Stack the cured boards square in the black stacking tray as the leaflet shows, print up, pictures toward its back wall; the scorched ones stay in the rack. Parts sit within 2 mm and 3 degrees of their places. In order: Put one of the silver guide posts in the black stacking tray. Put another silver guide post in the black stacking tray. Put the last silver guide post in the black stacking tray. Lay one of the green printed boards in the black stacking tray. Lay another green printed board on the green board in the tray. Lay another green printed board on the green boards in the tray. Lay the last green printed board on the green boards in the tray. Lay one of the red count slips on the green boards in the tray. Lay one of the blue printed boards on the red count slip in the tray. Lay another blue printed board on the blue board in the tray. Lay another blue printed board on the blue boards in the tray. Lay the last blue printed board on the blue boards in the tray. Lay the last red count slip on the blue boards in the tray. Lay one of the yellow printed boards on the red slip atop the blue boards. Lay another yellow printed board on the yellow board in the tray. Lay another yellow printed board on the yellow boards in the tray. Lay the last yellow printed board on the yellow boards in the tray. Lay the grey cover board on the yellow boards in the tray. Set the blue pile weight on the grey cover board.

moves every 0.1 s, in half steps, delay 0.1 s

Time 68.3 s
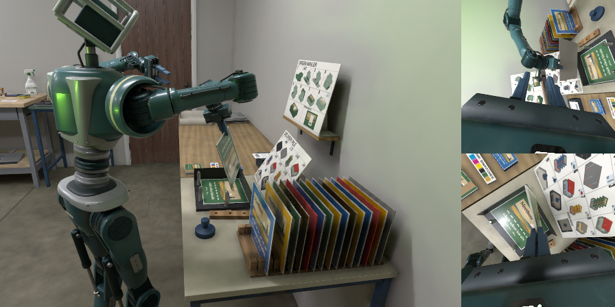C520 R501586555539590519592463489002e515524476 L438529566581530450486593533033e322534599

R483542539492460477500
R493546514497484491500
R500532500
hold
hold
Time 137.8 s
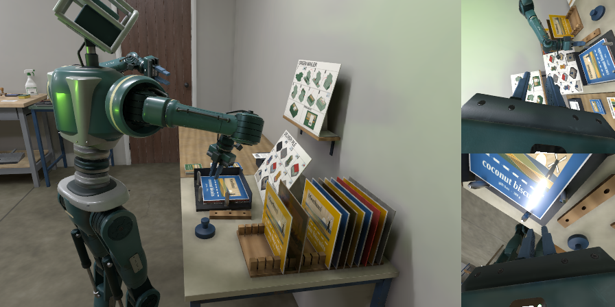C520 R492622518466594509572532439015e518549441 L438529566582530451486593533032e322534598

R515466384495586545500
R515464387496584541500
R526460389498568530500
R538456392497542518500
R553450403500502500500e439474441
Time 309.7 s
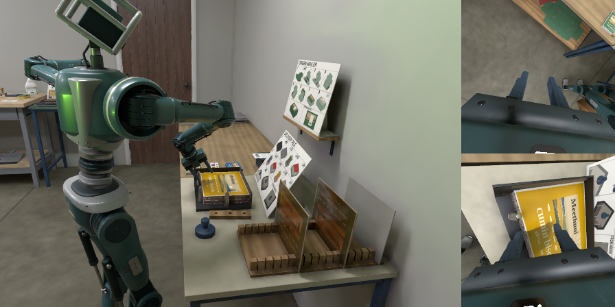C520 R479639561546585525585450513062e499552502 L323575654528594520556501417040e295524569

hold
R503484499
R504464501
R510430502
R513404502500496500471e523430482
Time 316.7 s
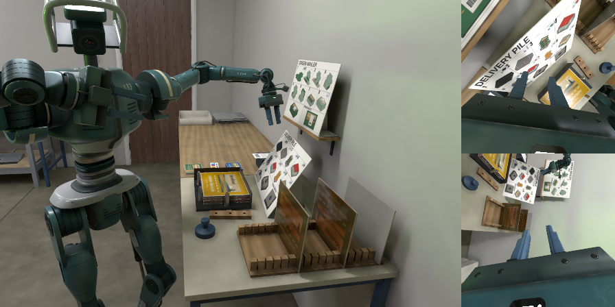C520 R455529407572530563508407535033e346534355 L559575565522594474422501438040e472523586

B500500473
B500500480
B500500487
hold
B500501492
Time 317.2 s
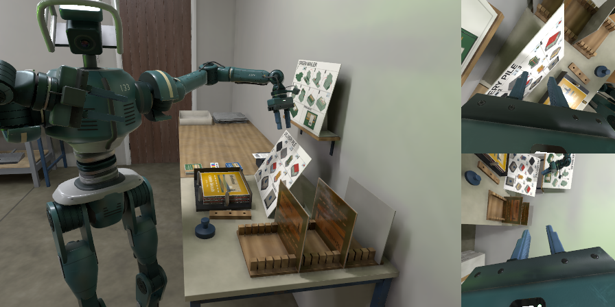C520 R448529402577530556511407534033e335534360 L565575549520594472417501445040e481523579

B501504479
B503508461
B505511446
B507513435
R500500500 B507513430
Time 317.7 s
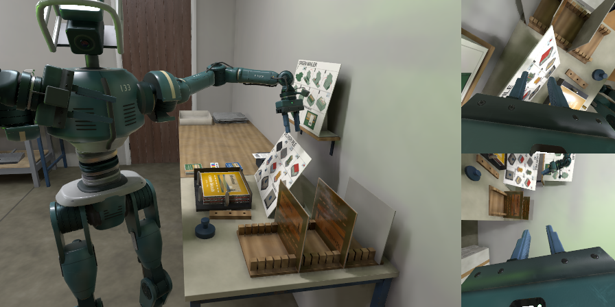C520 R443529398582530548515407533033e326534368 L574574533517594470411501453040e493523570

B507513430
B506513433
B505511441
B504509454
B503506471
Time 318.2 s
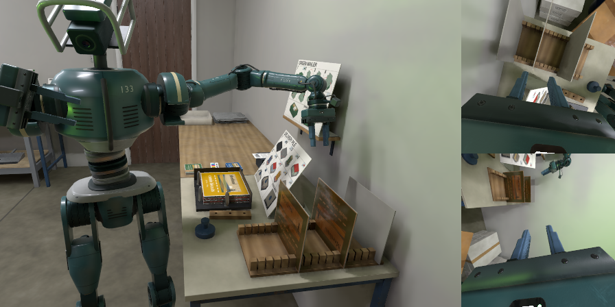C520 R428529390591530527522407529033e307534389 L588575489509594467403501476040e518524545

B501503487
hold
hold
hold
hold
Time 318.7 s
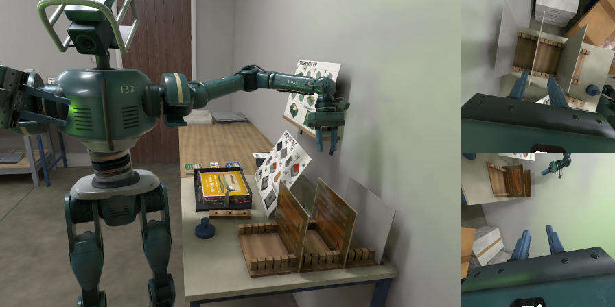C520 R425529389593530522524407527033e304534394 L590575480508594466402501481040e523523539

hold
hold
L493510483487504505500
L486522464470508508500
L486532449450512512500
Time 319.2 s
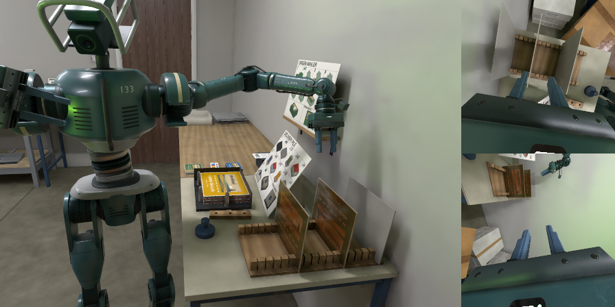C520 R425529389593530522524407527033e304534394 L589576477505592460401498483040e523524539

L497534452435510509500
L537520482432500497500
L573506517443488485500
L588502532473482476500
L582510523505484475500
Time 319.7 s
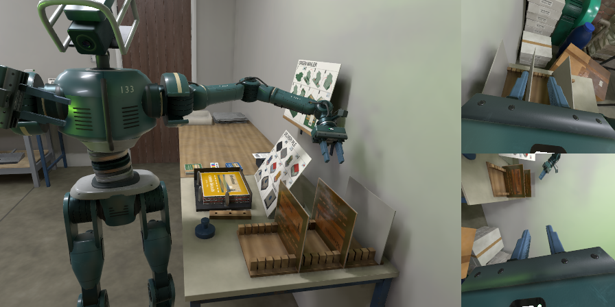C520 R425529389593530522524407527033e304534394 L597581473507561421401494487040e524534541

L575520508543486474500
L569526499569488475500
L562530494578488476500
L557536495572488480500
L537548499548492487500
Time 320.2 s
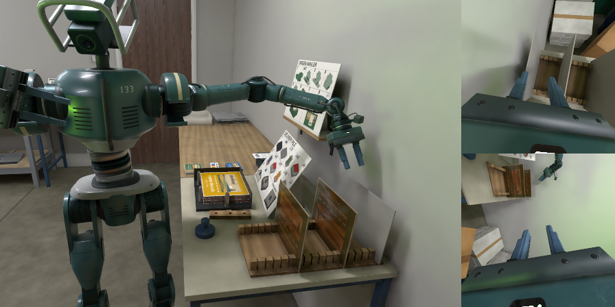C520 R425529389593530522524407527033e304534394 L615587474530585457405524481040e530533531

L516556501522496493500
L503540502
hold
hold
hold
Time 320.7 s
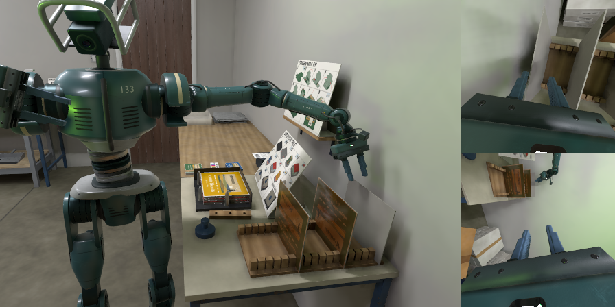C520 R425529389593530522524407527033e304534394 L619596474534589471406530483040e534535523

hold
L514526505
L524550507
L524558504
L518548503
L510532502
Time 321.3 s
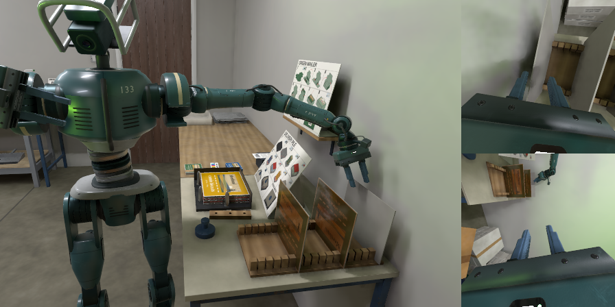C520 R425529389593530522524407527033e304534394 L622604475534590471406530483040e536539519

L506520502
L503510502
L502504501
hold
L500500500500500500460
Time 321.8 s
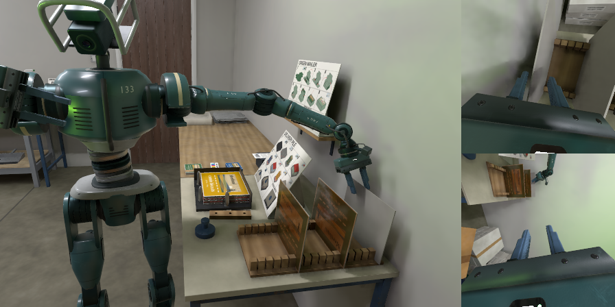C520 R425529389593530522524407527033e304534394 L624609476534589471406530483040e537542516

hold
hold
hold
hold
hold
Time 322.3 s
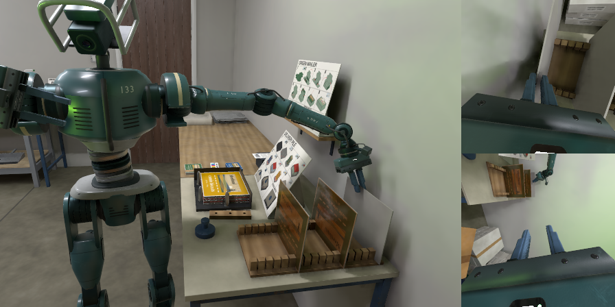C520 R425529389593530522524407527033e304534394 L624609476534589471406530483009e537542516

hold
hold
hold
hold
L504492501501500498500
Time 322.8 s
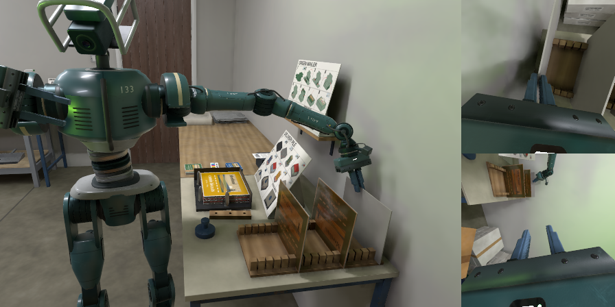C520 R425529389593530522524407527033e304534394 L623609475532590471406528482007e537542515

L503484499501500503500
L500476500499500504500
L497470501499500504500
L494470498494502508500
L492470497493502514500
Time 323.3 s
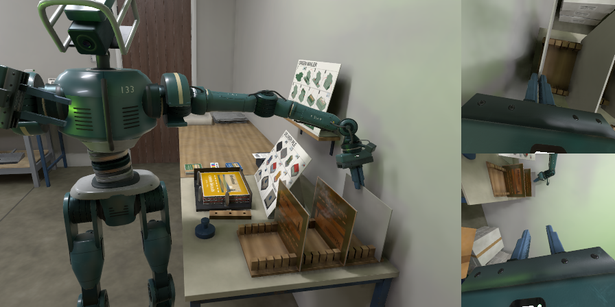C520 R425529389593530522524407527033e304534394 L622606475525593472404520482005e537543513

L488472496494502513500
L486476495495502507500
L491476499496502502500
L496474499
L498472499
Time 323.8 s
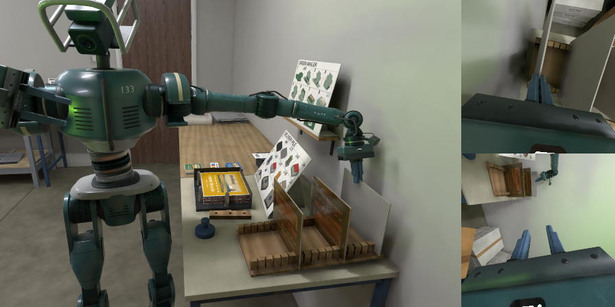C520 R425529389593530522524407527033e304534394 L620600475515594469402510481002e538543509

L497472501
L493470493496500502500
L487456486487500505500
L478424480475500507500
L473394472465500508500
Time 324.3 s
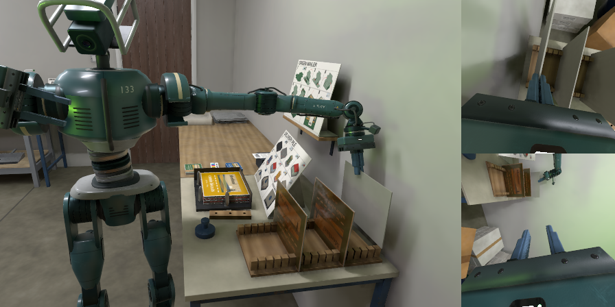C520 R425529389593530522524407527033e304534394 L618591473514592462402507482002e538541512

L475378463457500502500
L479374456452500496500
L483370454449500494500
L481376453450500495500e488498531
L457408450462504505500
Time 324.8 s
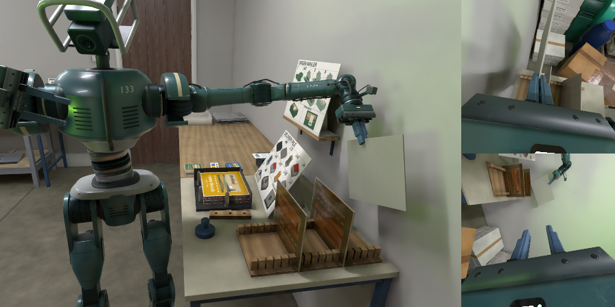C520 R425529389593530522524407527033e304534394 L612558463514569429402500481002e534536523

L427448444476510520500
L400480441489516534500
L384498439496520541500
L377506439499522543500
L375506438500522546500
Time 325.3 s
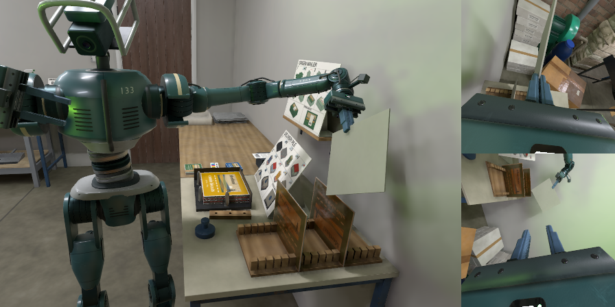C520 R425529389593530522524407527033e304535394 L589549448491558419404475493002e531535528

L378506440500522546500
L378504440501522544500
L378502440499520543500
L378502440499520543500
L380502441501522544500
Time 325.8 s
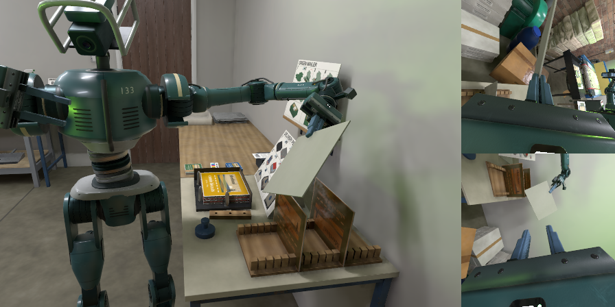C520 R425529389593530522524407527033e304535394 L558549432455547424421440510002e532535528

L381502440501522544500
L383502441499520543500
L382498442499520543500
L382496442499522543500
L385498442499522543500e518520447
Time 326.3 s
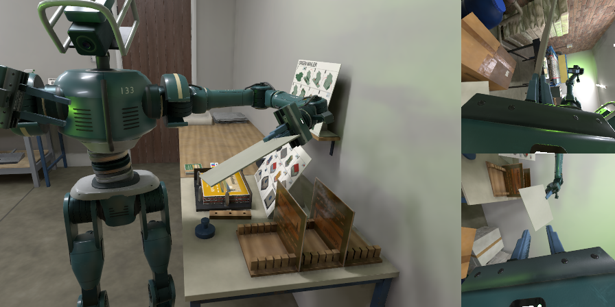C520 R425529389593530522524407527033e304535394 L527549417427524435453415522002e535538521

L385498442498520545500e519518440
L386498443499520543500e517520434
L386496443499520543500e514530424
L391496444500520542500e509536416
L394496446500520542500e503542412
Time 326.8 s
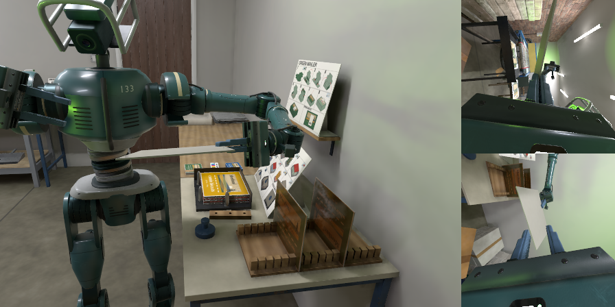C520 R425529389593530522524407527033e304534394 L497549401413491451494404528002e539544505

L403496450500518539500e497540413
L427498462499512529500e493534432
L454498475500508517500
L480498491499504509500
hold
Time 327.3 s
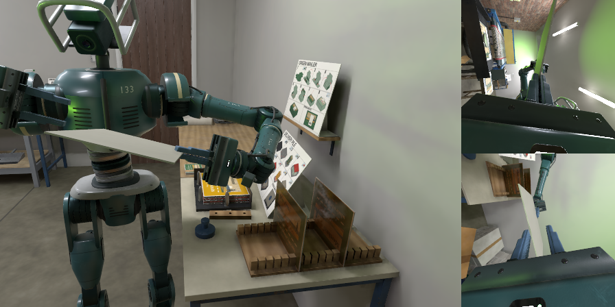C520 R425529389593530522524407527033e304534394 L478548391413469462522406527002e538553486

L500500500
hold
B500500501
B499498509
B498495524
B497491541
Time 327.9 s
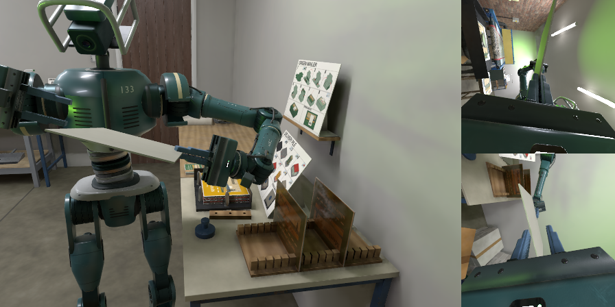C520 R426529389592530524523407528033e304534393 L479548392414468461522406528002e538553486

B496489554
B496487565
B496486570
B496485571
B495486566
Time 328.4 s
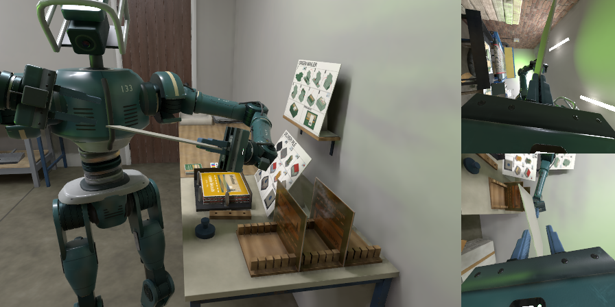C520 R439529395585530543517407532033e318534375 L490548410424468443516406532002e529553512

B496488558
B497491546
B498494530
B499497514
B500499505
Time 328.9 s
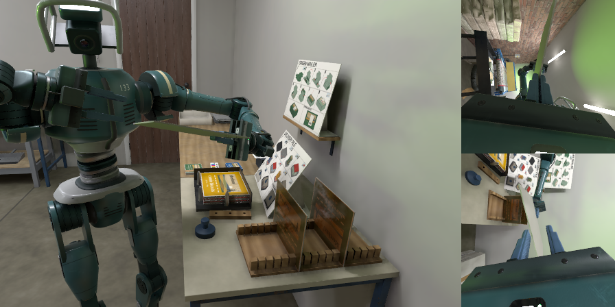C520 R449529402577530557511407534033e335534360 L496548425435468431510406534002e515553534

B500500508
B500501516
B500501524
B500500530
B500499537
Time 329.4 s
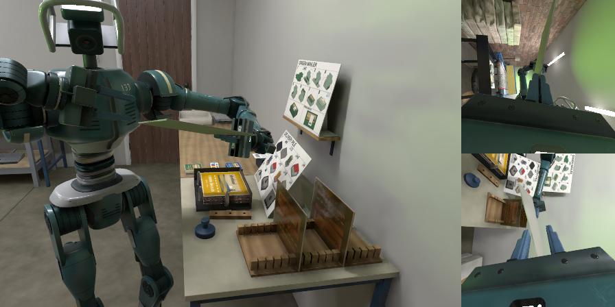C520 R453529405574530561509407535033e340534357 L499548430439468428508406534002e513553540

B500500543
B501500549
B501500556
B501500561
B500500565
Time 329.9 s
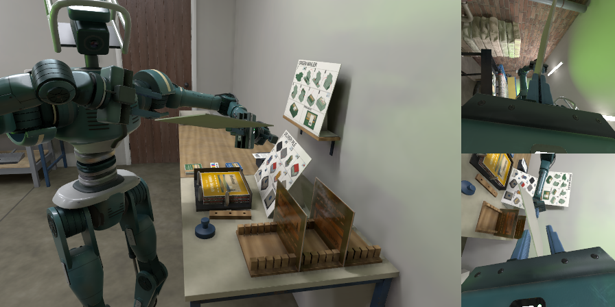C520 R465529417562530572503407536033e361534350 L507548450452468418502406535002e502553558

B500500569
B500500574
B501500578
B501500580
B501500583
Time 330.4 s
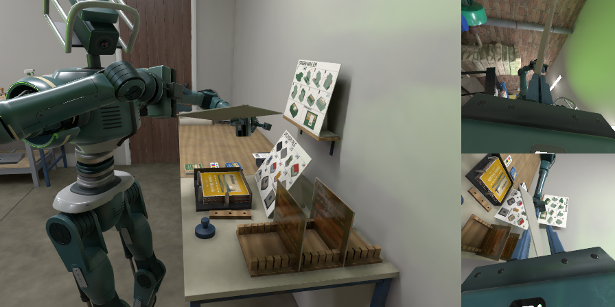C520 R480529438541530586494407536033e396534347 L511548480475468408493406535002e479553584

B501501586
B501501587
B500500588
B500500589
B500500589
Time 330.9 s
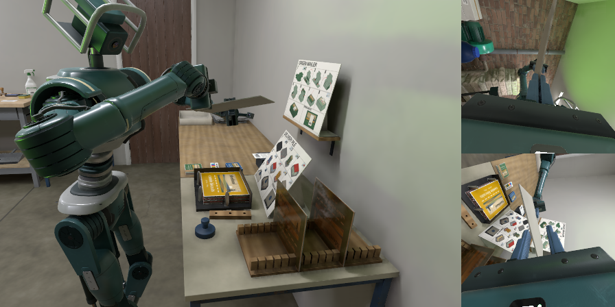C520 R490529467512530595483407532033e438534354 L506548517505468405483406531002e444553605

B501500588
B501500586
B501500584
B501500583
B500500580
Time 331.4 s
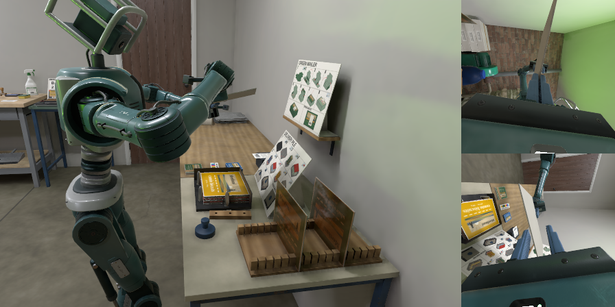C520 R490529498482530594474407525033e476534375 L490548551534468412474406524002e403553615

B500500575
B500500571
B501500567
B501500563
B501500557
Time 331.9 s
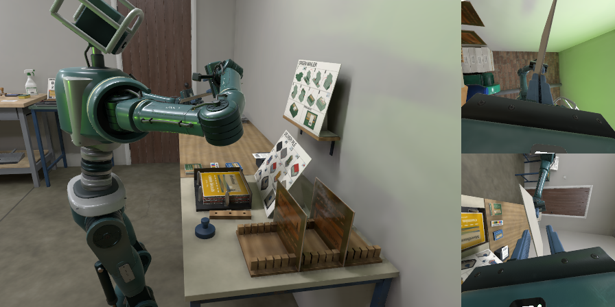C520 R482529522458530586468407517033e502534401 L469548573556468423469406516002e367553613

B500500552
B500500546
B500500540
B501500533
B501500526
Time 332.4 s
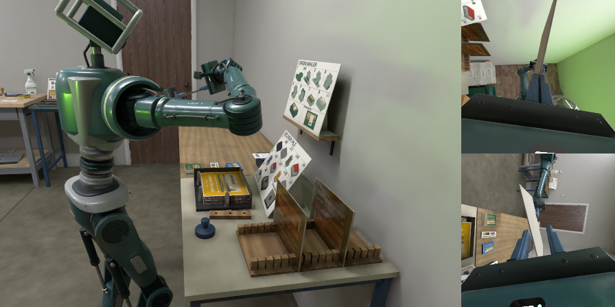C520 R474529537444530577466407512033e515534422 L452548585568468434466406511002e344553606

B500500519
B500501512
B500501506
hold
hold
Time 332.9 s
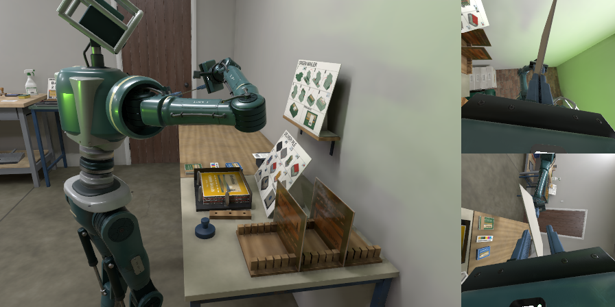C520 R471529541440530574465407510033e518534430 L447548588571468438466406509002e336553603

hold
hold
hold
R491516506502502501500
R481534514502504501491
R470542526502506501500
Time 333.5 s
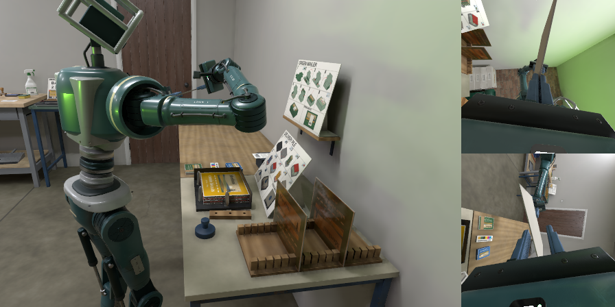C520 R471530542441530575465407510033e518534430 L447548588571468438466406509002e336553603

R463540535503504499500
R468530536503502499500
R478518528
R489506516
hold
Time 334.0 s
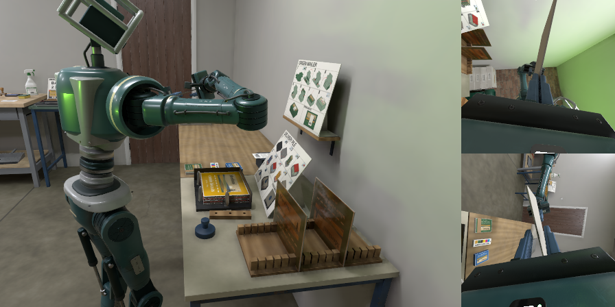C520 R463539550443528577466406509024e520535437 L447548588571468438466406509002e336553603

hold
R501500498500500500476
hold
R500500500
hold
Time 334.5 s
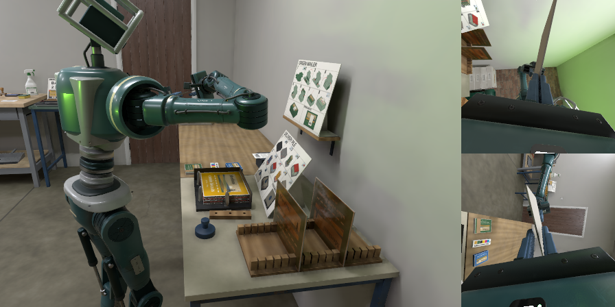C520 R463539550443528577466406509012e520535438 L447548588571468438466406509002e336553603

hold
hold
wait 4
R500498500
hold
hold
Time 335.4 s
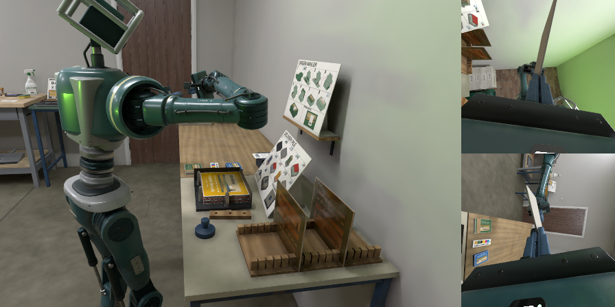C520 R463539550443528577466406509002e520535438 L447548588571468438466406509002e336553603

hold
L500500500500500500522
hold
hold
hold
hold
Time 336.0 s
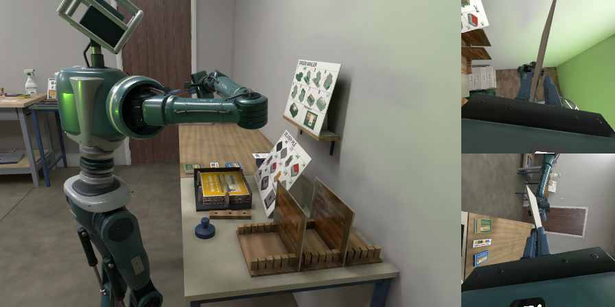C520 R463539550443529577466406509002e520535438 L447548588571468438466407509024e336553603

hold
L493504507
L480510518
R504506501496506502500 L458520536502500501500
R511516505488514506500 L435528555503502499500
R522532510475526512500 L432532555518508503491
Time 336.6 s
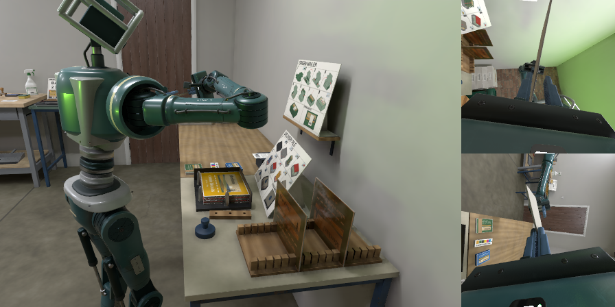C520 R463539550445530578467406512002e520534438 L441551593571469438466406508024e334553602

R533550516460540516500e493438503 L450528533543520505500
R542560517452550520500e488418514 L467522516560530508500
R545562516454554521500e487422523 L475520507565534508500
R543560515457556519500 L478520507565532508500
R542560512459558518500e496468541 L478522507568532508500
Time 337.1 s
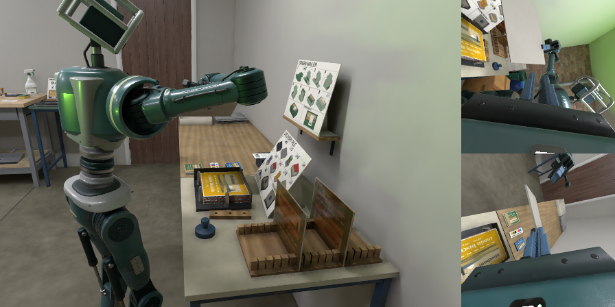C520 R473553555470552580495415553002e518519440 L429557600557503418470408475015e335549603

R545562512459566518500e503496556 L476522510572536509500
R550566513460574516500e503502570 L475522515576538509500
R553570515464584514500e496492587 L474524521584540509500
R554572513468590512500e486484597 L471526524588544510500
R555572512474596509500 L469524527590544511500
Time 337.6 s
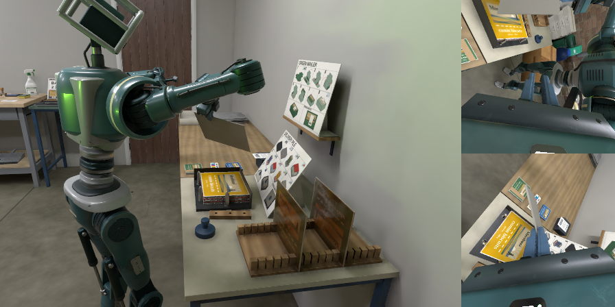C520 R486570558510577563547441565002e517515457 L423563604527563428460439432015e343540606

R554572510479598505500 L471520531590542511500e501458498
R549572510484592501500 L473514535587542512500
R541574507488582499500 L476512535582540511500
R525570503493552500500 L483508525562530509500
R508560498497522501500 L490504518541518504500
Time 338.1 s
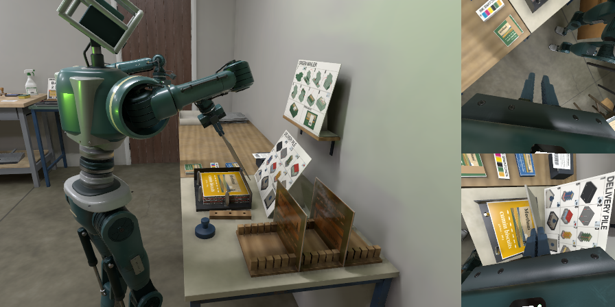C520 R498589561545585527585450518002e511517483 L416568612502599488435492424015e344531606

R502534497 L494500508520508502500
hold
R500500500500500500500
hold
hold
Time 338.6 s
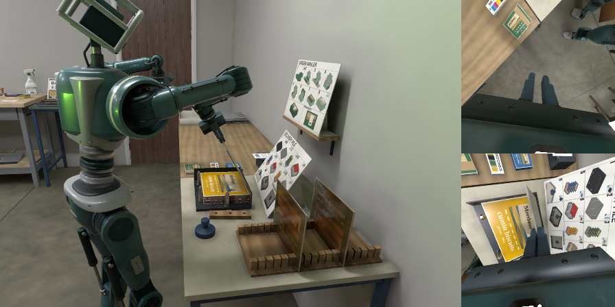C520 R499595560546585525585450515002e511521487 L415568614500600501431501427015e343530606

hold
R502518508
R503536517503502499500
R505538518
R507526515
R506518512 L500500500
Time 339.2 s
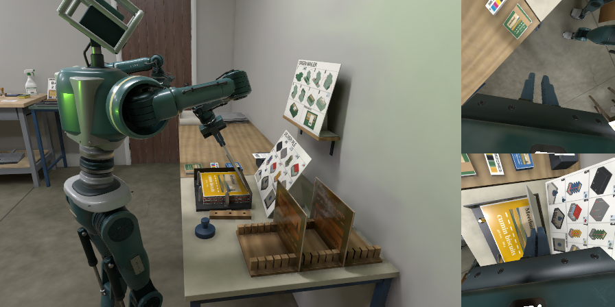C520 R500601563546585526586450513002e510525490 L415568614500600501431500427015e343530606

R505514511
R504508508
R504504505500500500522
hold
hold
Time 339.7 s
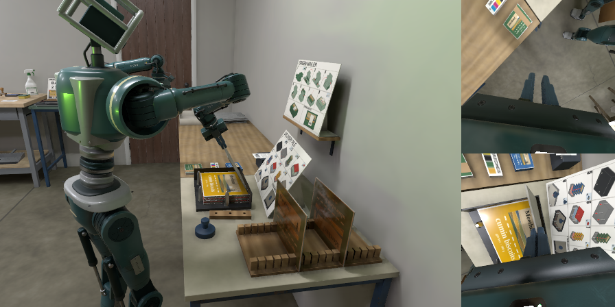C520 R501604565546585525586450513004e510527491 L415568614500600501431500427015e343530606

hold
hold
hold
R496504499500500500513
R481518496e492500512
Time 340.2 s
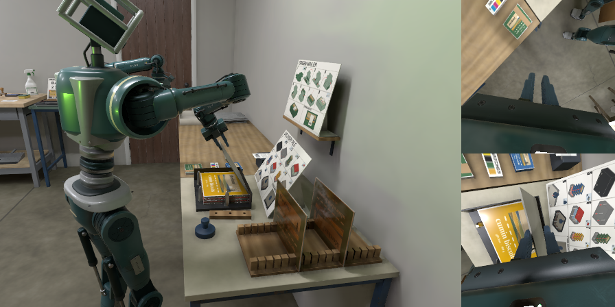C520 R501604565546585526586450513024e510527491 L415568614500600501431500427015e343530606

R464534492500500500521e489508519
R458544490e488522524
R458548490500500500515
R464552492
R469552493500500500505
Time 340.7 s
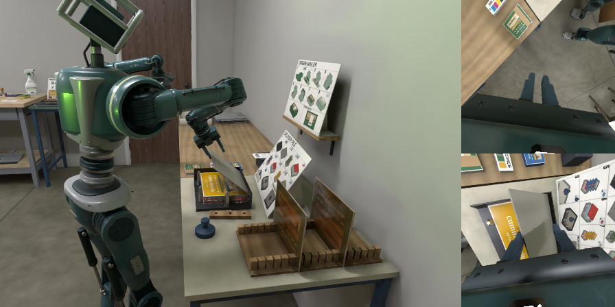C520 R492614564546585526586450513061e507531496 L415568614500600501431500427015e343530606

R473552493
R473554493
R477556494
R481554496
R485548497
